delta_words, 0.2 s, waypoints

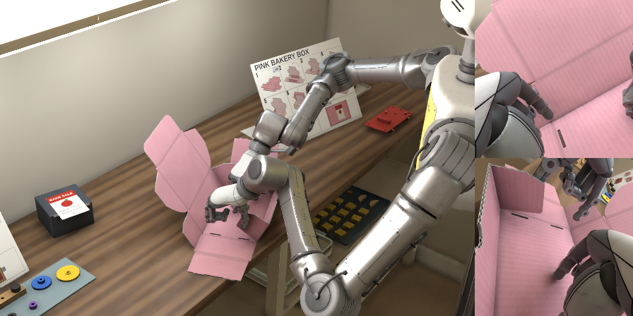R 43 1045 1486, 0 100 0, -71 0 -70, 47, tips 12 8 134, 16 95 135, 7 47 78, -11 44 70. L -11 1012 1352, 3 99 14, 97 0 -23, 53, tips 11 -4 133, 16 -99 136, 7 -47 80, -10 -44 71. Base. Camera 1063, 1 52 86, 100 -2 0

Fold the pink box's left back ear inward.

R right 2 down 13 away 2 tipaway 0 open 4t499497500i500503500m500500501r500500500 L left 14 down 4 near 31 tipaway 7 tipright 2 open 1t500501501i500500500m500500500r500500500
